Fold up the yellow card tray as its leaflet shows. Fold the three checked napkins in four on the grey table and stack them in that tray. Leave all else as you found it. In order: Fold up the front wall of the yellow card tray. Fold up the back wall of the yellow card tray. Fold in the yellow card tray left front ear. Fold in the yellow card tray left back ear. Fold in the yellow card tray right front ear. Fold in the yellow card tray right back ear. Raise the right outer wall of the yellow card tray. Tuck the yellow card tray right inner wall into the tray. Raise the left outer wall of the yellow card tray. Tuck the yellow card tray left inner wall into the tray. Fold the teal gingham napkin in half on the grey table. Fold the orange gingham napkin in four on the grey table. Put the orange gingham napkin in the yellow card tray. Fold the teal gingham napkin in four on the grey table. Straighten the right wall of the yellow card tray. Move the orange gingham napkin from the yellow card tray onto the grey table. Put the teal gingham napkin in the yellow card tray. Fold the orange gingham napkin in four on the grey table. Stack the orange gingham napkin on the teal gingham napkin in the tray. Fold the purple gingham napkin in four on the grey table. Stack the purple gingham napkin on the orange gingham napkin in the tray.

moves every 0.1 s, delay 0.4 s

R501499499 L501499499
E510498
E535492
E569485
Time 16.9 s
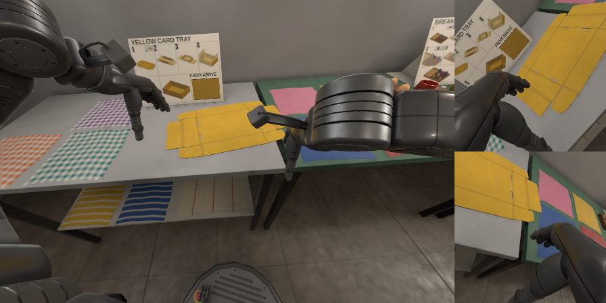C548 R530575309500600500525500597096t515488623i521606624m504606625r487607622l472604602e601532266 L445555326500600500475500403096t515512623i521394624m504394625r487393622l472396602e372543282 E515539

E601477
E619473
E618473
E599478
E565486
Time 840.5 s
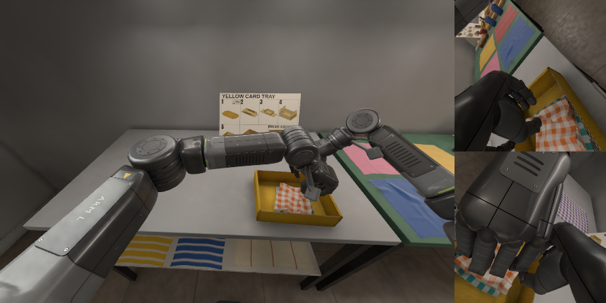C538 R561598339500600500400500509020t516531624i521564624m504567625r487565622l473567610e612572272 L559598321502597523400500508021t515470624i521434625m504435625r487434622l472432609e457555307 E502534

R500505500 L501505500
R500505500e501498500 L501505500i500499500
R500504499 L501504500
R501504499 L500504500
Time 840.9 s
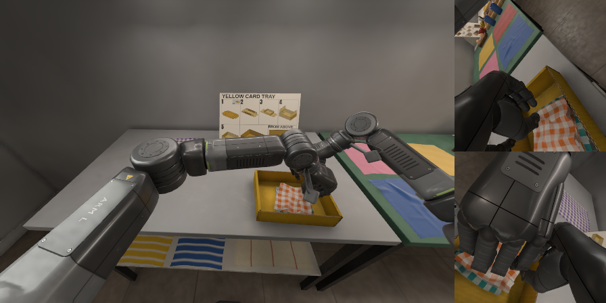C538 R561601339500600500400500509015t515533623i521563625m504564625r487565622l473567610e612573271 L560601321502597523400500508010t516463622i521438625m504438625r488435622l472433609e457556307 E502534

R500505499 L500504500
R500505500 L500505500
R500505500 L500505500
R500505500 L500505500
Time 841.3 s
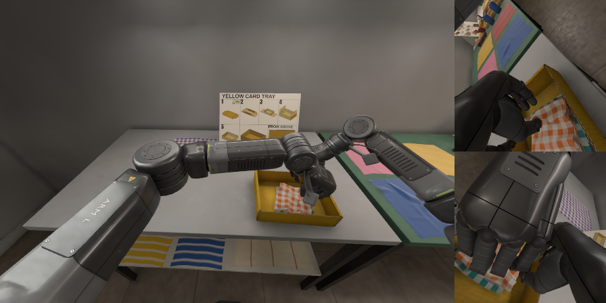C538 R562603339500600500400500509020t515530624i521564625m504565625r487565622l473567610e613572271 L560603321502597523400500508021t515471625i521435625m504436625r488435622l472433609e458558307 E502534

R500504499 L500505500
R500504499 L500505499
R500504499 L500505499
R500505499 L500505499
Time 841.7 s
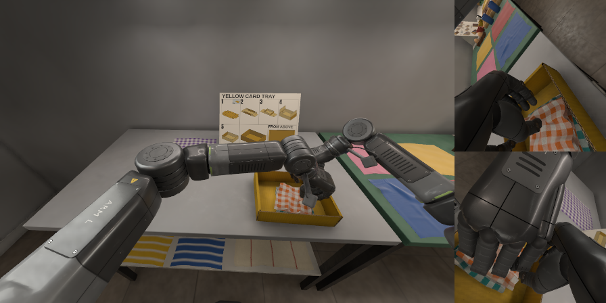C538 R562606339500600500400500509020t515530624i521564625m504565625r487565622l473567610e613573271 L561606322502597523400500508021t515471625i521435625m504436625r488435622l472433609e458559307 E502534

R500505499 L500505500
R500505499 L500505500
R500505500 L500504500
R500505500 L500504499e502500499
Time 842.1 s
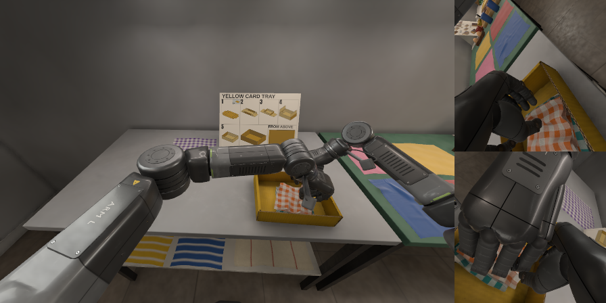C538 R563608339500600500400500509020t515530624i521564625m504565625r487565622l473567610e613574270 L561608322502597523400500508021t515471625i521435625m504436625r488435622l472433609e459561306 E502534

R499505499 L499505499e502500500
R499504499 L499505499
R499505499 L499505500
R500504500 L500504500
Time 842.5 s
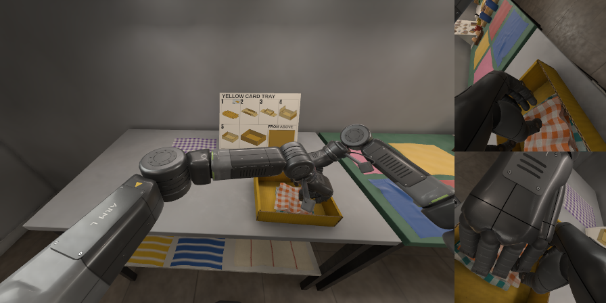C538 R563610339500600500400500509020t515530624i521564625m504565625r487565622l473567610e613575270 L562610322502597523400500508021t515471625i521435625m504436625r488435622l472433609e460562306 E502534

R499505499 L499505499
R499505499 L499505498
R499505499 L499505499
R500505499 L499505499
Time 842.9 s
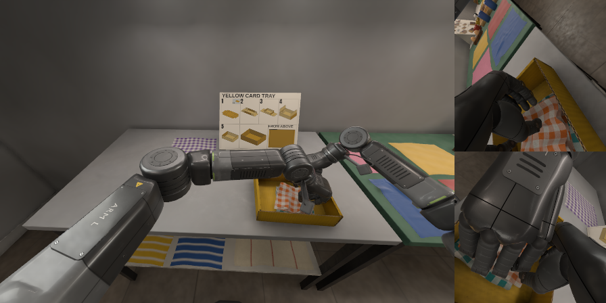C538 R563613340500600500400500509020t515530624i521564625m504565625r487565622l473567610e613576270 L562613322502597523400500508021t515471625i521435625m504436625r488435622l472433609e460562306 E502534

R500505499 L499505499
R499505499 L499505499
R499505499 L499505499
R499505499 L499505499
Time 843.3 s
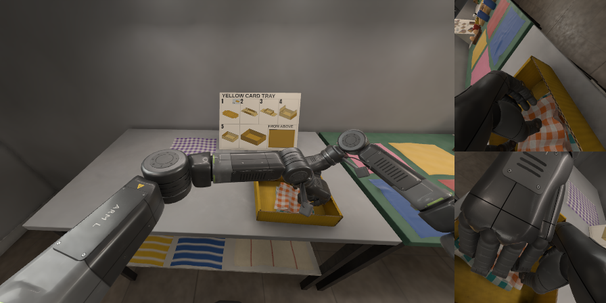C538 R563615340500600500400499509020t515530624i521564625m504565625r487565622l473567610e613577269 L562615322502597523400500508021t515471625i521435625m504436625r488435622l472433609e460564306 E502534

R499505499 L500505499
R499504499 L500505499
R499504499 L499505499
R499504499t500499500 L499504499
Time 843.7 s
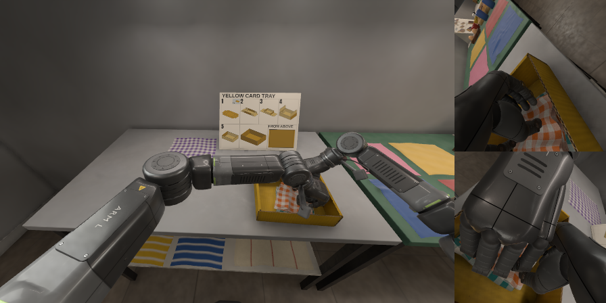C538 R563618340500600500400500509020t515530624i521564625m504565625r487565622l473567610e612578269 L562618322502597523400500508021t515471625i521435625m504436625r488435622l472433609e460565306 E502534

L499502499
hold
Rt500499501
hold
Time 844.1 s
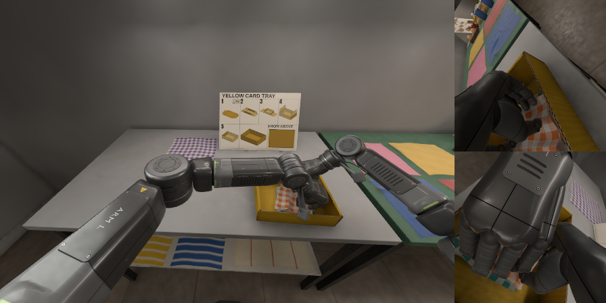C538 R564620340500600500400500509020t515530624i521564625m504565625r487565622l473567610e612579269 L562620322502597523400500508021t515471625i521435625m504436625r488435622l472433609e460567305 E502534

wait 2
L499499499
hold
R500500499 L499500499
L499501500
R499499499
Rt500500499 L499500499
R499499499 L499500499
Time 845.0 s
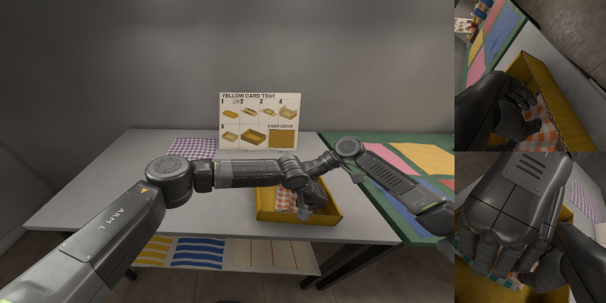C538 R564621340500600500400500509021t515529625i521564625m504565625r487565622l473567610e612579269 L562621322502597523400500508021t515471625i521435625m504436625r488435622l472433609e460567305 E502534

R499500499
L499500500
hold
Li499500500
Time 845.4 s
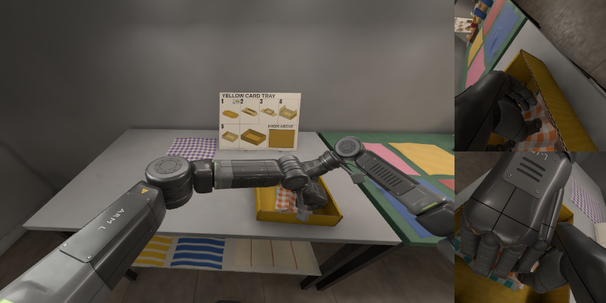C538 R564621340500600500400500509021t515529625i521564625m504565625r487565622l473567610e612579269 L562622323502597523400500508021t515471625i521435625m504436625r488435622l472433609e460568305 E502534

hold
Rt500500501
hold
Li501500500
R499496499t500501500 L499496499
R499492499500499499500 L499492498
R499486500 L498486498
R499482500 L498481499
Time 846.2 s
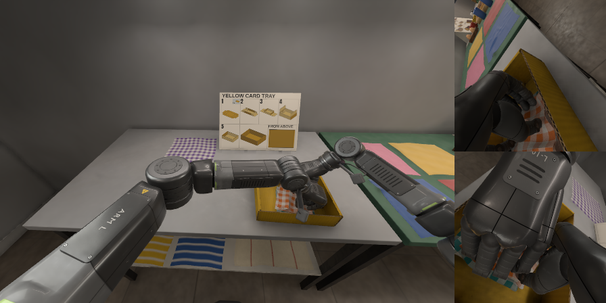C538 R564621340500600500400500509021t515529625i521564625m504565625r487565622l473567610e612579269 L562622323502597523400500508021t515471625i520435625m504436625r488435622l472433609e461568305 E502534

R498478499 L498477499
R498476498 L499476498
R497475499 L497475498
R495475500 L495476499499500500500
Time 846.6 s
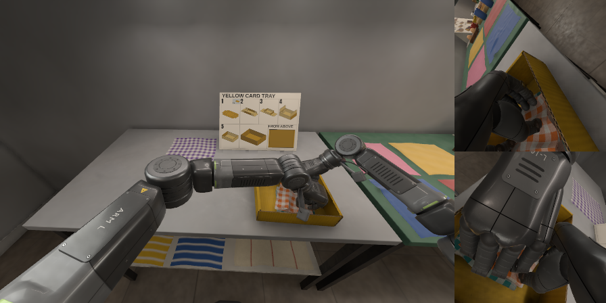C538 R564619339500600500400500508021t515529625i521564625m504565625r487565622l473567610e612578269 L562620322502597523400500508021t515471625i521435625m504436625r488435622l472433609e460567305 E502534

R492477500 L492476500e495486502
R489478500 L490477499
R488478499 L487477499
R487479499 L487478499
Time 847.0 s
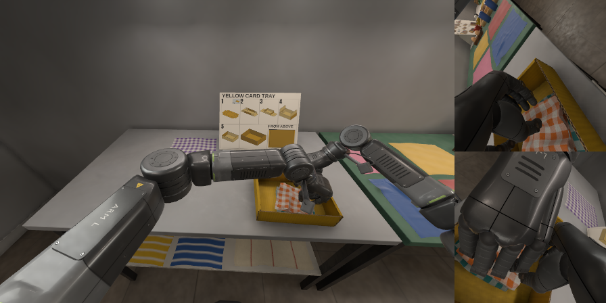C538 R563611339500600500400500508021t515529625i521564625m504565625r487565622l473567610e612576270 L562612322502597523400500509021t515471625i521435625m504436625r488435622l472433609e460562306 E502534

R487480499 L487479500
R488481499 L488481499e492485502
R490484499e497492506 L489484499e491482501
R492487499 L492487499e494483500
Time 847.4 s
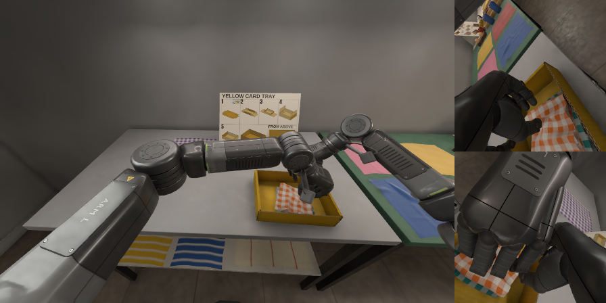C538 R560602340500600500400500508021t515529625i521564625m504565625r487565622l473567610e611573273 L559602322502598522400500509021t515471625i521435625m504436625r488435622l472433609e456557307 E502534

R494491499 L495491499e496489499
hold
hold
hold
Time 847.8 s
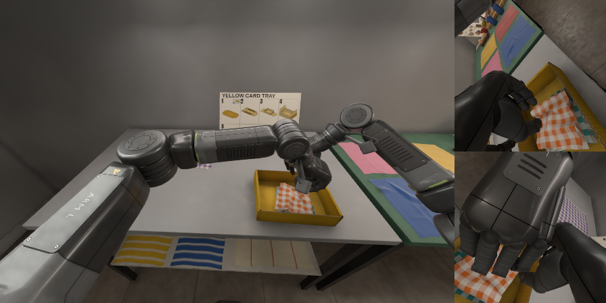C538 R556594340500600500400500508021t515529625i521564625m504565625r487565622l473567610e610570275 L554595322502598522400500508021t515471625i521435625m504436625r488435622l472433609e452551308 E502534

hold
B500502500
B500509500
B500522500
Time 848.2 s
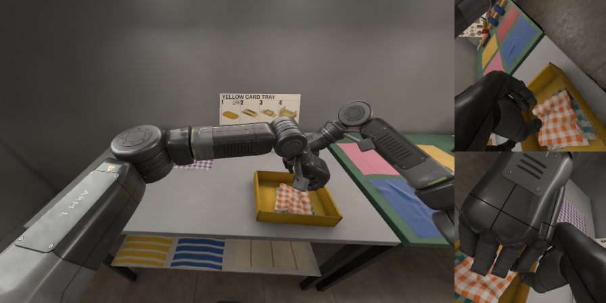C538 R554593340500600500400500508021t515529625i521564625m504565625r487565622l473567610e609570276 L553594323502598522400500509021t515471625i521435625m504436625r488435622l472433609e451549308 E502534

B499536500
B499548500
B499557500
B499563500
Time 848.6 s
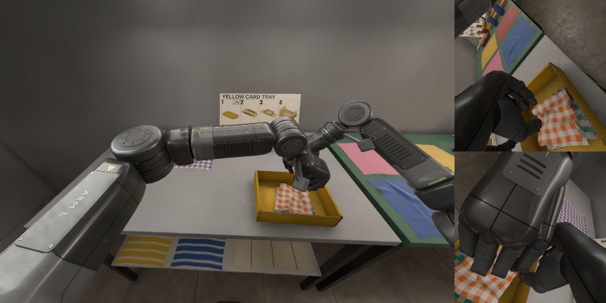C538 R554594340500600500400500508021t515529625i521564625m504565625r487565622l473567610e608570276 L553594323502598522400500509021t515471625i521435625m504436625r488435622l472433609e450549308 E502534

B499565500
B499563500
B499559500
B499552500
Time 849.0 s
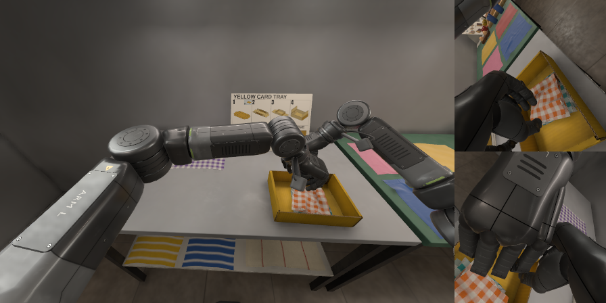C538 R553593340500600500400500508021t515529625i521564625m504565625r487565622l473567610e608569277 L552593323502598522400500508021t515471625i521435625m504436625r488435622l472433609e449549308 E502534

L500499499 B499542500
B499530500
B500516500
hold
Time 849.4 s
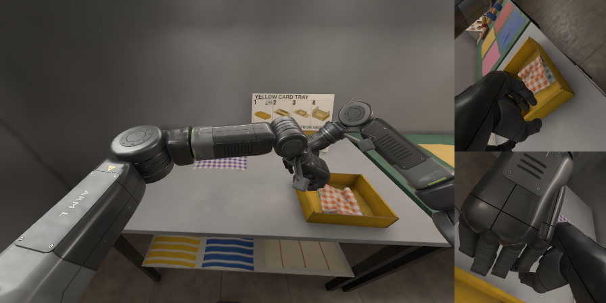C538 R555593340501600500400501508021t515529625i521564625m504565625r487565622l473567610e610570276 L553593323502598522400500509021t515471625i521435625m504436625r488435622l472433609e451549308 E502534

hold
hold
hold
hold
